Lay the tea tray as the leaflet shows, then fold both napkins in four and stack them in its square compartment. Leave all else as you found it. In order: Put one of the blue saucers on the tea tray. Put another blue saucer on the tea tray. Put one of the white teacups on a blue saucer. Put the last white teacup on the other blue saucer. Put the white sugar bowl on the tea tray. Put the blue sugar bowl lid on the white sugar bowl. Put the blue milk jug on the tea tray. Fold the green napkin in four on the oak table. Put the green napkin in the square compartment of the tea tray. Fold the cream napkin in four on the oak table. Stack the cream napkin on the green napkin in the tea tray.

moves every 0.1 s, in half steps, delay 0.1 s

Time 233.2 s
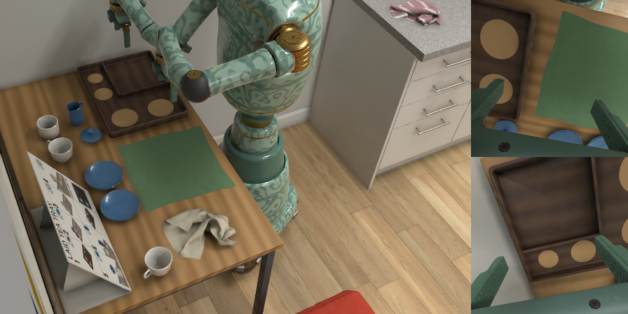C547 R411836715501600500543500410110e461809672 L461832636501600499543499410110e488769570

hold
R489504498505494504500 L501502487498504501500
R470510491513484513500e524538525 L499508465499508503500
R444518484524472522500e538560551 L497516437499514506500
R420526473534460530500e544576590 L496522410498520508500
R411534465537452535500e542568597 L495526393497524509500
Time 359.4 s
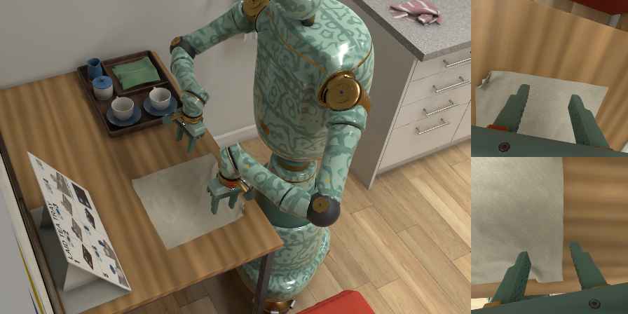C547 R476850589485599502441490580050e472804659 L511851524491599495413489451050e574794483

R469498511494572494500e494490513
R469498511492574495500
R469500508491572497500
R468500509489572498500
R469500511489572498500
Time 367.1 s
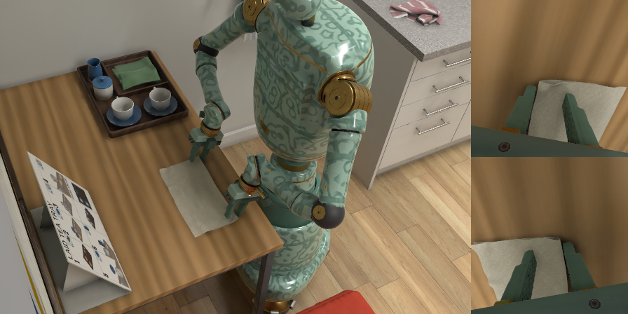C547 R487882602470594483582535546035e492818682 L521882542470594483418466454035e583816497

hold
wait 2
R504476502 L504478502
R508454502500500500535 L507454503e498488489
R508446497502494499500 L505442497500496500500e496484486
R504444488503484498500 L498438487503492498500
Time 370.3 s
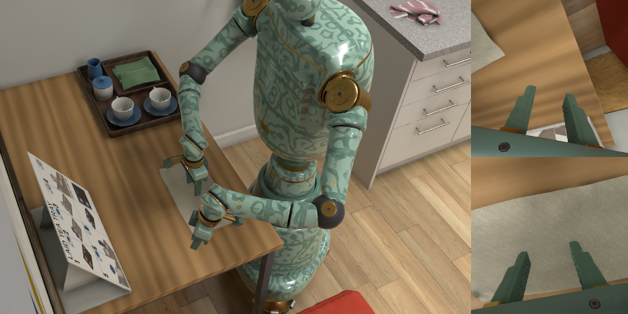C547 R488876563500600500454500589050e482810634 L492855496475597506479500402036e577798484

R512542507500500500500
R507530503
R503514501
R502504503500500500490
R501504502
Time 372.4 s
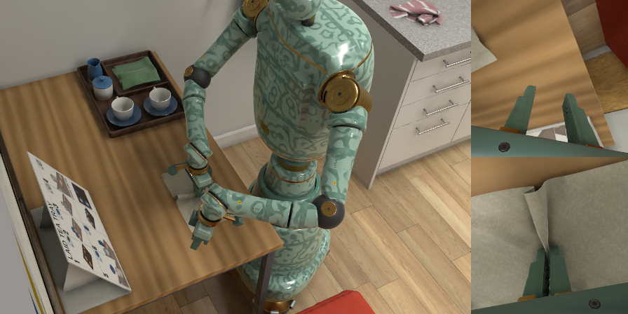C547 R491884564500600500454500589004e486814635 L492855496475597506479500402036e577798484

R500436500
R500418500
R500412500
R500412500
R500410500e472462494
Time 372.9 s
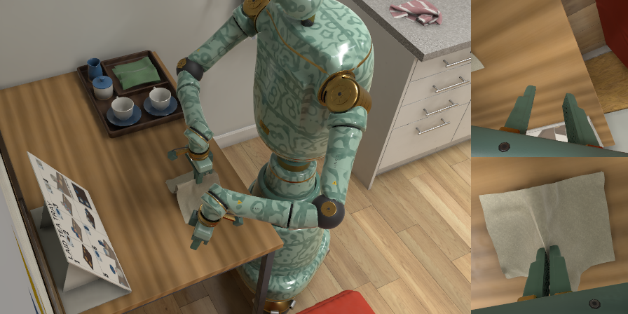C547 R491865564500600500454500589004e479808636 L492855496475597506479500402036e577798484

R500410500
R500412500
R500416500
R500430500
R501450502500498500500
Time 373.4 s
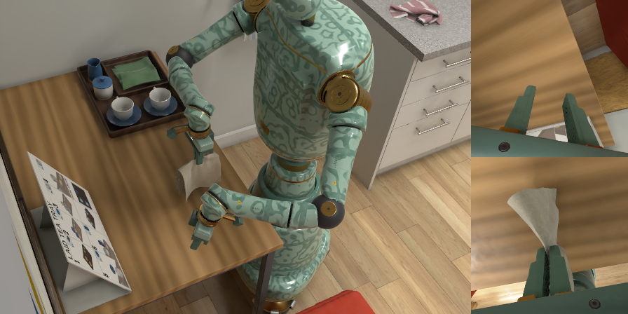C547 R490841564500600500454500589004e471795634 L492855496475597506479500402036e577798484

R501472502
hold
hold
R502500499502500499500
hold
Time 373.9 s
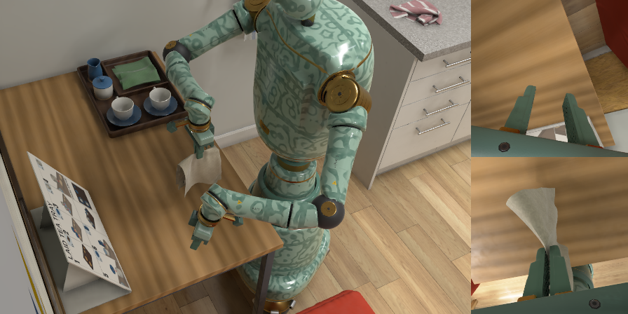C547 R490836564500600500453500588004e469790633 L492855496475597506479500402036e577798484

hold
hold
hold
hold
hold
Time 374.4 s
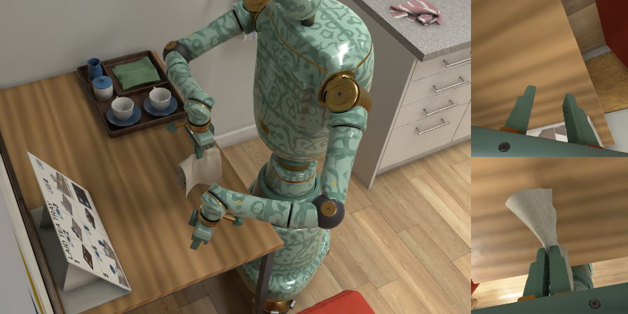C547 R490836564500600500453500588004e469790633 L492855496475597506479500402036e577798484

hold
hold
hold
hold
hold
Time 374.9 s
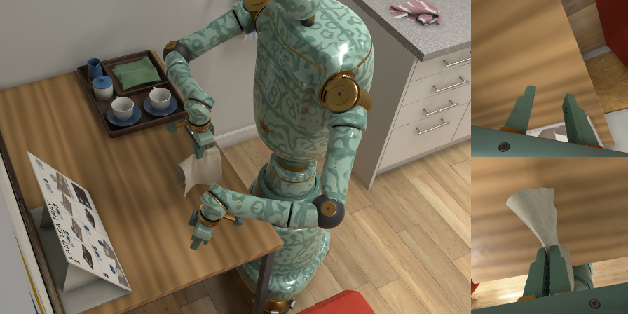C547 R490836564500600500453500588004e469790633 L492855496475597506479500402036e577798484

hold
hold
hold
hold
hold
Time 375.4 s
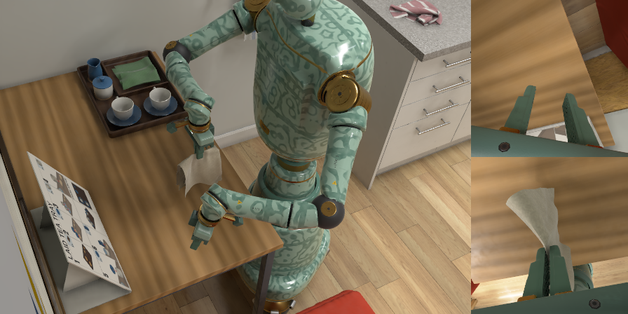C547 R490836564500600500453500588004e469790633 L492855496475597506479500402036e577798484

hold
R487490520498506501500
R473478544497514499500
R458468568496522498500e472482575
R446460585496528498500e472476597
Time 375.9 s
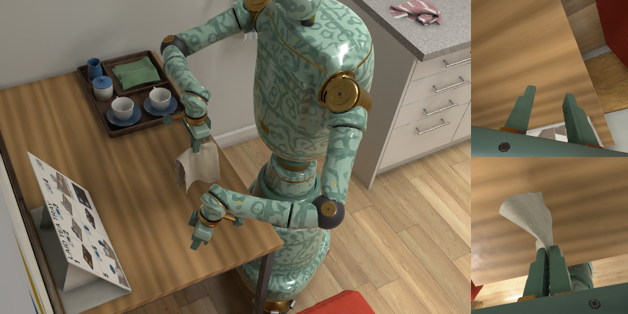C547 R486833570500600498460502591004e467789638 L492855496475597506479500402036e577798484

R440462594497530499500e478472610
R437468598497532499500
R437476601496532498500
R434484605494532499500
R435492606496534501500
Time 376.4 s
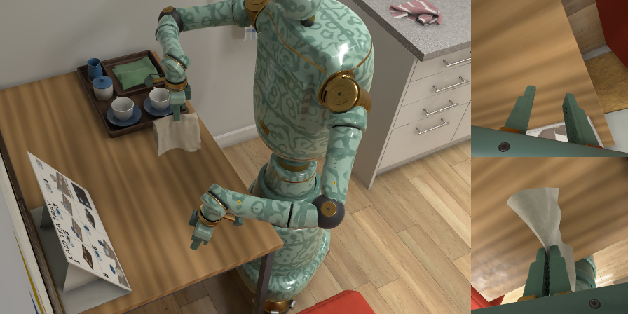C547 R469825597500600493488507599004e462782668 L492855496475597506479500402036e577798484

R435496606496534501500
R434498605496534501500
R434500605496534501500
R433500606496534501500
R434498605496534501500
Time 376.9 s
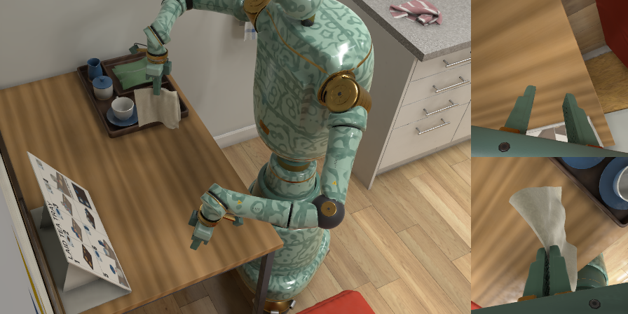C547 R451824626497599488520512597004e473776699 L492855496475597506479500402036e577798484

R434498605497534502500
R433498606495534503500
R434498605495534503500
R434498605495532503500
R433498606496534505500
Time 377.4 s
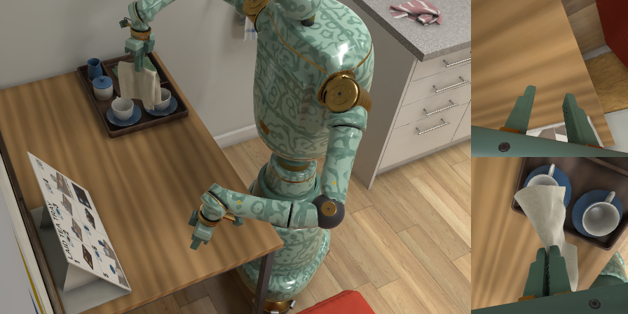C547 R432824655491599485550517585003e485768716 L492855496475597506479500402036e577798484

R433500606498534504500
R435504602498532504500
R437510598496532505500
R441518593496530505500
R445526588498528504500
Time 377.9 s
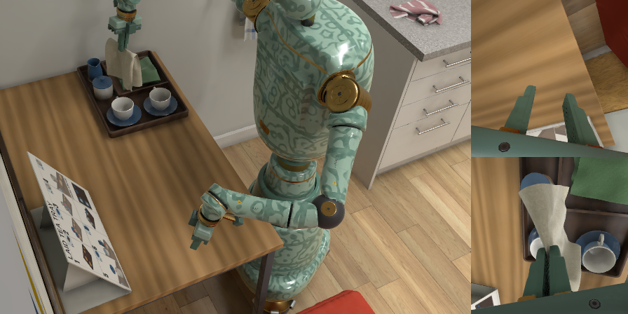C547 R414826684484598485573522564003e490764720 L492855496475597506479500402036e577798484

R445530584499528506500
R450534580499526506500
R468542568499520503500
R489550553499514503500
R513556535501508502500
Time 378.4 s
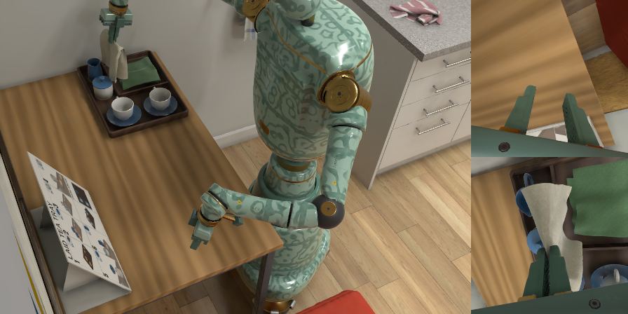C547 R402836706478597487585525546003e486769716 L492855496475597505479500402036e577798484

R531562523501504502500
R542560520
R549556523
R554552525
R558548527
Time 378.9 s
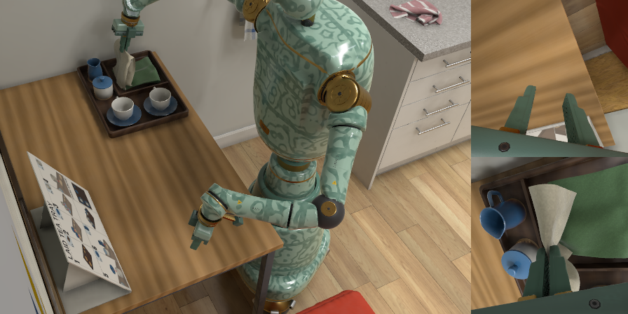C547 R412852713477597488586526543003e490769720 L492855496475597506479500402036e577798484

R556548528
R557550530
R555548529
R551546527
R542542520
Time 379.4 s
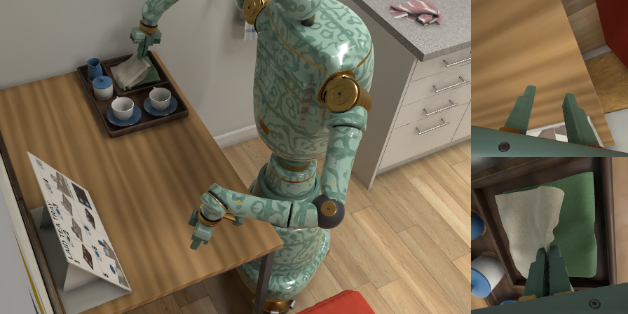C547 R427866721477596488586526543003e495765724 L492855496475597506479500402036e577798484

R531536515
R525534513502500499500
R521530510502500499510
R513518506500500500500
R505504504500500500521
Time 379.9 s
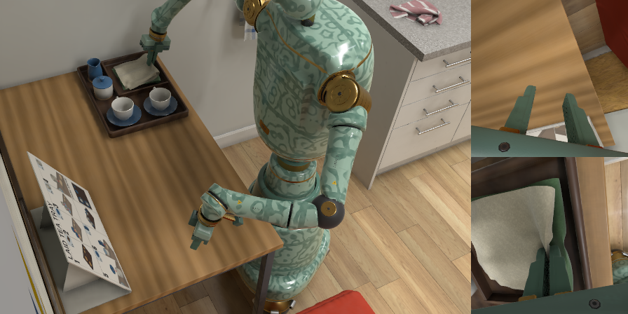C547 R435875725477597488586526544013e496768724 L492855496475597506479500402036e577798484

R503496501
hold
hold
R500498500
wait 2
R504482502
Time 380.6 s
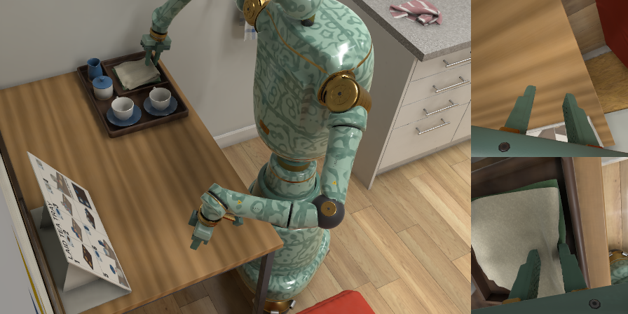C547 R435875725477597488586526544024e496768724 L492855496475597505479500402036e577798484

R507464503
R509456503
R509452503
R508444502
R507432503
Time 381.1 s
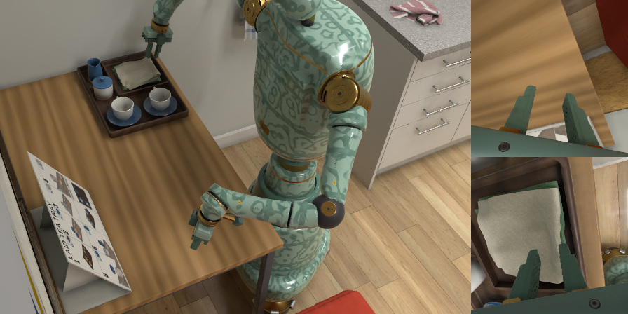C547 R437864726477597489586526544024e498758725 L492855496475597505479500402036e577798484

R507416503
R514408503499502498540
R538424499500520493540
R564448496503540486540
R582464494504552481537
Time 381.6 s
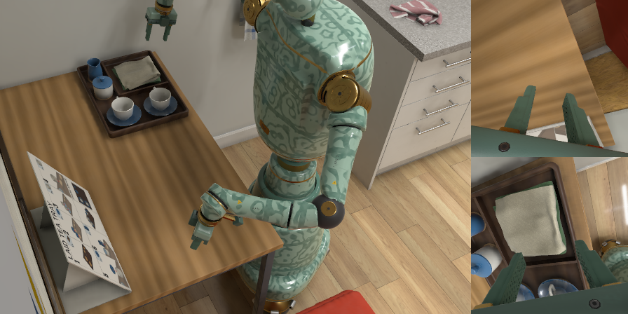C547 R443843726479597492591522534064e503738725 L492855497475597505479500402036e577798484

R586474492504556481500
R569484493502546484500
R550490496500532488500
R525494498499516491500
R507498500
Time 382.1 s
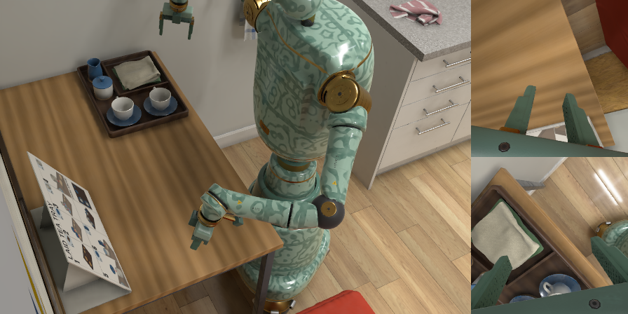C547 R461838725491600501600509495100e502721716 L492855496475597505479500402036e577798484

hold
hold
hold
hold
hold
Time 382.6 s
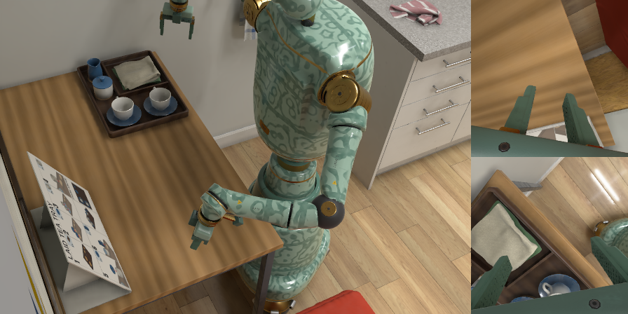C547 R461838725493600501600507495100e502720716 L492855496475597505479500402036e577798484

hold
hold
hold
hold
hold
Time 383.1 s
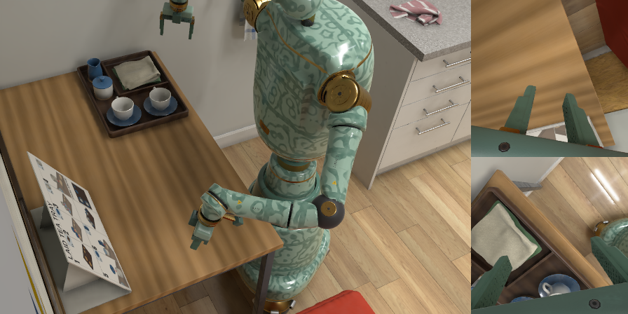C547 R461838725493600501600507495100e502720716 L492855496475597505479500402036e577798484

done
